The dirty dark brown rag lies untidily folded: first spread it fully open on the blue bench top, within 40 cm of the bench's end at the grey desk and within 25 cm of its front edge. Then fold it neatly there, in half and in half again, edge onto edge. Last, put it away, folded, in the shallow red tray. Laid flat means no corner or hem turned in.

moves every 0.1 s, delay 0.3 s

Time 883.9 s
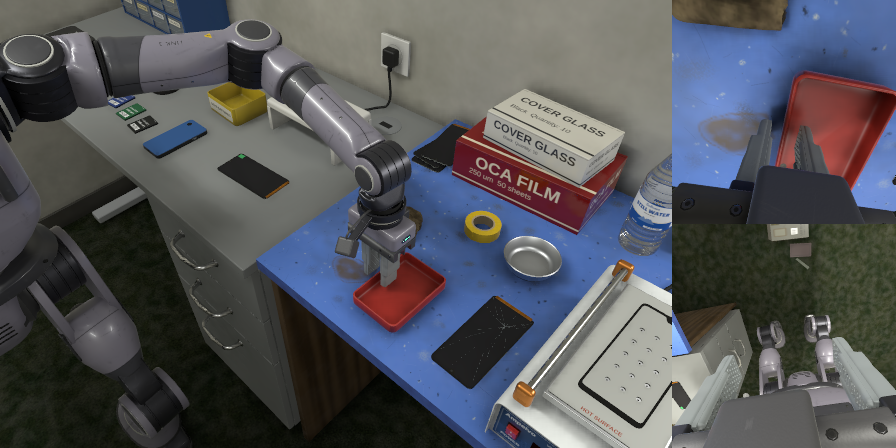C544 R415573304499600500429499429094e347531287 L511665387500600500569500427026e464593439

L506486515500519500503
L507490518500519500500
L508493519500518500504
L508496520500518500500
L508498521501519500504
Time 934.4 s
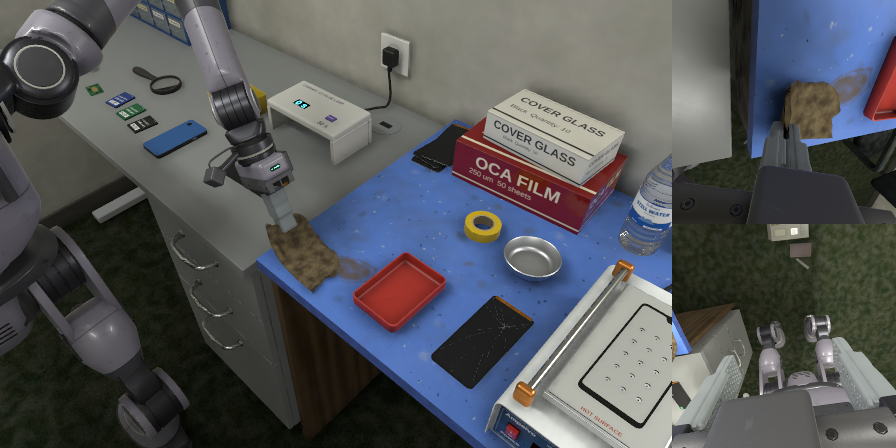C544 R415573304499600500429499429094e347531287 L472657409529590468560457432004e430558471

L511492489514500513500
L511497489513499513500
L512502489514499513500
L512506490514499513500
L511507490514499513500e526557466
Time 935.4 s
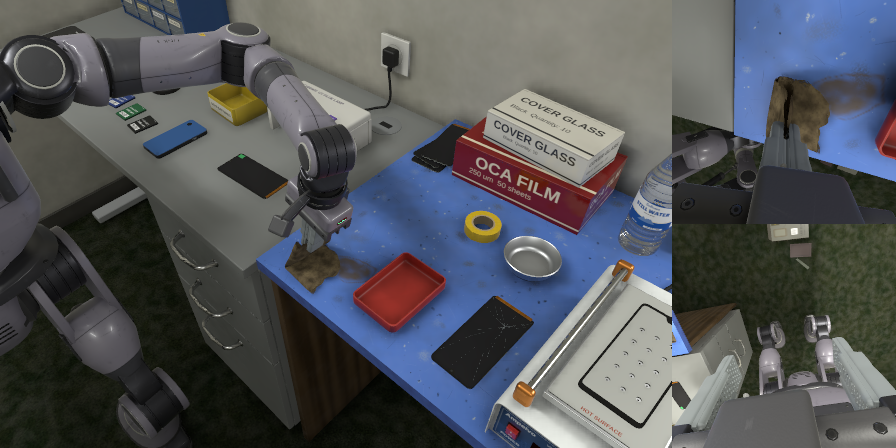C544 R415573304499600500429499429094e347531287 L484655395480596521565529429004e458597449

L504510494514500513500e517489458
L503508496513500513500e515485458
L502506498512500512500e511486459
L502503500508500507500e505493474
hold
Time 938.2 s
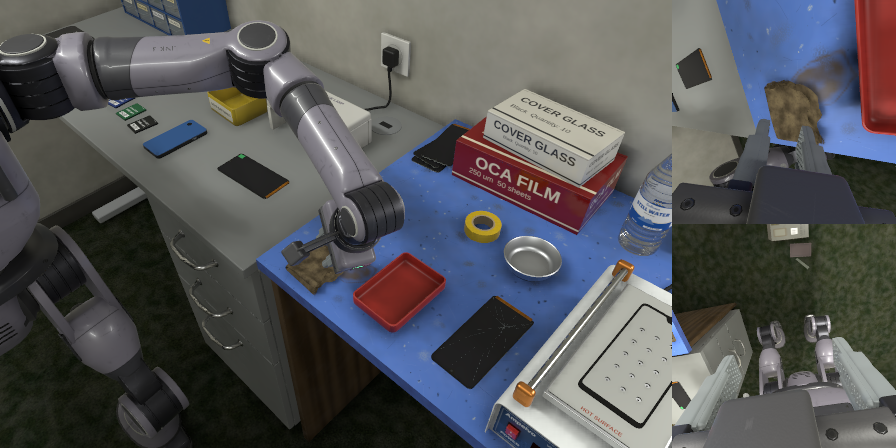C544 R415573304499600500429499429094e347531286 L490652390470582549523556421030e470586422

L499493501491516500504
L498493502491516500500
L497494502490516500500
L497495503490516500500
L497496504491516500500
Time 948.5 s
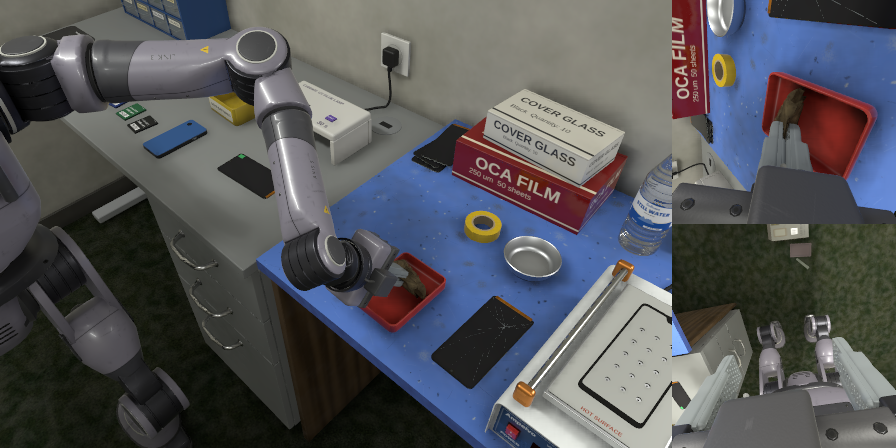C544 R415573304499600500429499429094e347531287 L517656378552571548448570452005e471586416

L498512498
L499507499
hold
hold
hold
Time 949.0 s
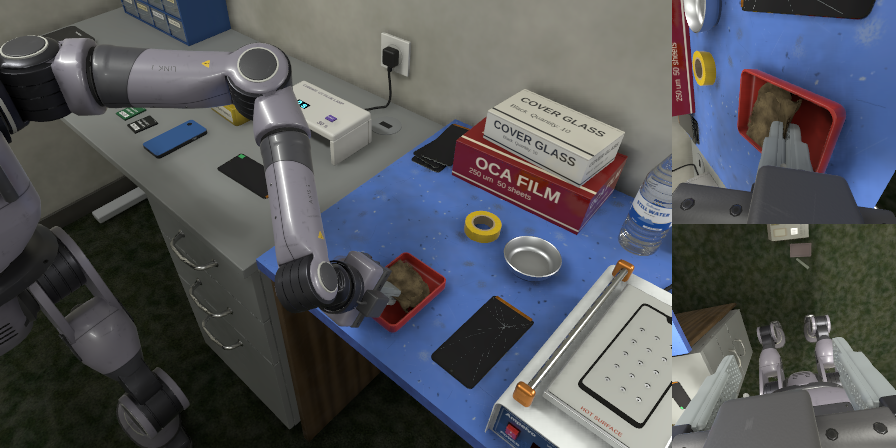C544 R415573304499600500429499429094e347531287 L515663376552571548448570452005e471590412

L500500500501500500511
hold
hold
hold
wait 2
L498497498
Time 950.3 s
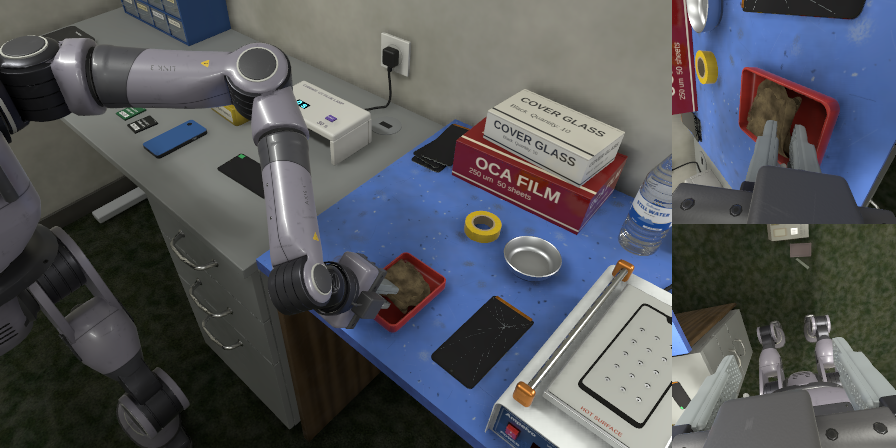C544 R415573304499600500429499429094e347531287 L513661375552571548448571452016e471589411

L492462493e500485502
L492462493500500500508e500486500
L493462492e499483501
L494471495
L497486497
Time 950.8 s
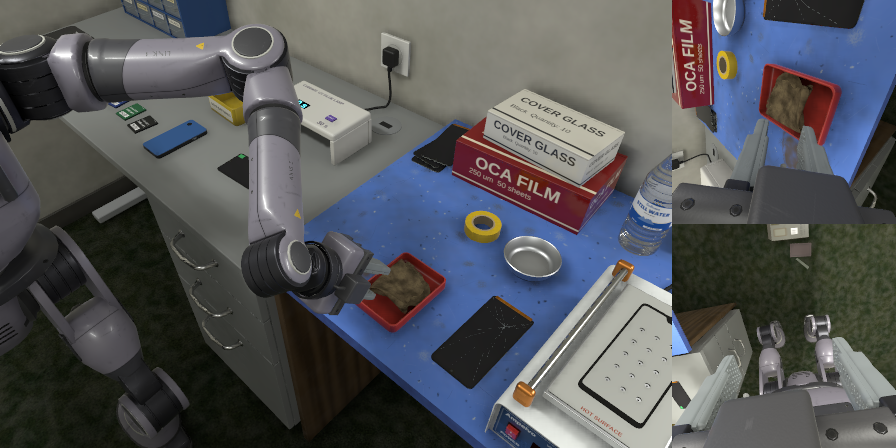C544 R415573305499600500429499429094e347530287 L508645370552571548448571452032e471582411

hold
L500501500
hold
hold
hold
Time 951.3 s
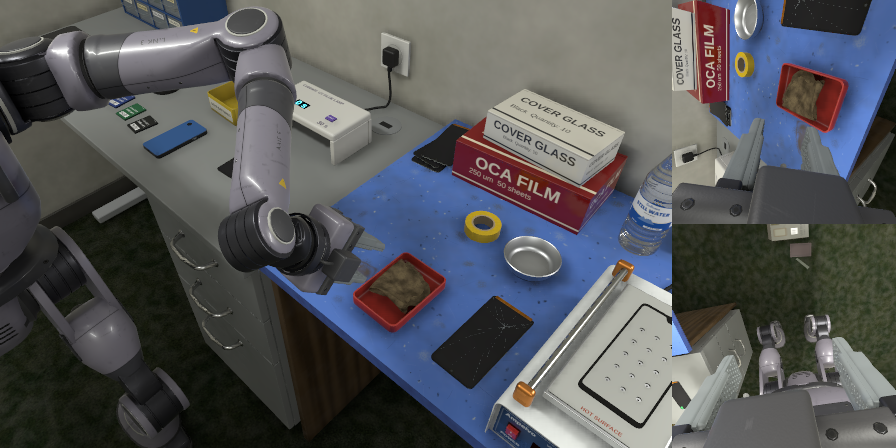C544 R415573304499600500429499429094e347531287 L505633368552571548448570452040e471577411

hold
hold
hold
hold
hold
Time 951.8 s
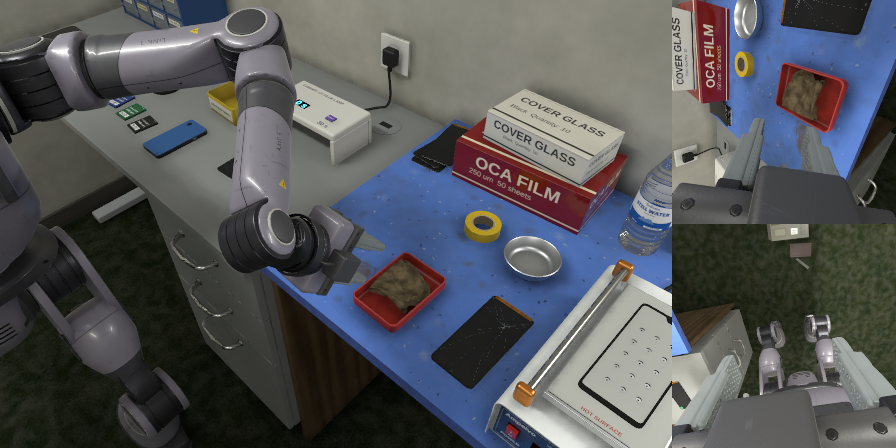C544 R415573304499600500429499429094e347531287 L505633368552571548448571452040e471577411

hold
hold
hold
hold
hold
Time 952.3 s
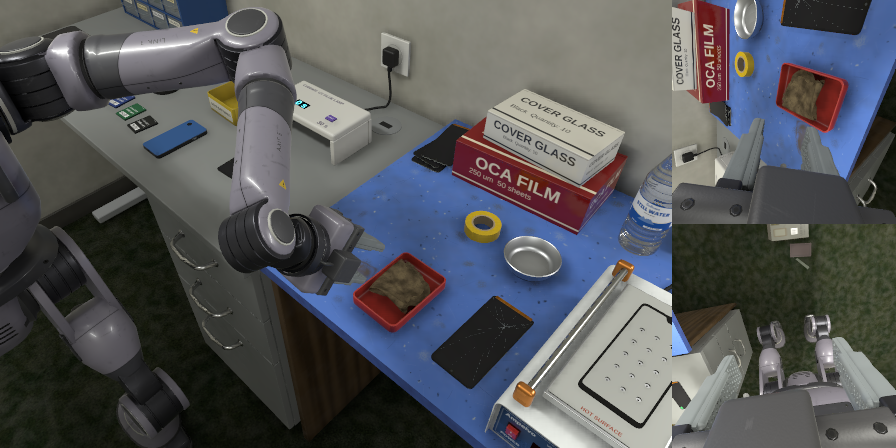C544 R415573304499600500429499429094e347531287 L505633368552571548448571452040e471577411

done
